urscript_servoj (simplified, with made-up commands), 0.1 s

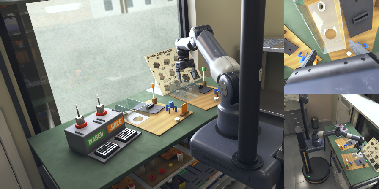R joints 31 72 26 -3 89 157, 600 -339 136, -14 3 -99, -13 -99 -1, 110. Torso joints 586. Base. Camera -348 718 620, 75 -55 -37, -62 -77 -13
servoj([0.5435, 1.2646, 0.4617, -0.0506, 1.5474, 2.7352])
rq_move(1)
set_torso([0.586])
set_base([0.000, 0.000, 0.0000])

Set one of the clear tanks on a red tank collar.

servoj([0.5432, 1.2665, 0.4687, -0.0517, 1.5357, 2.7324])
set_base([0.000, 0.000, -0.0001])
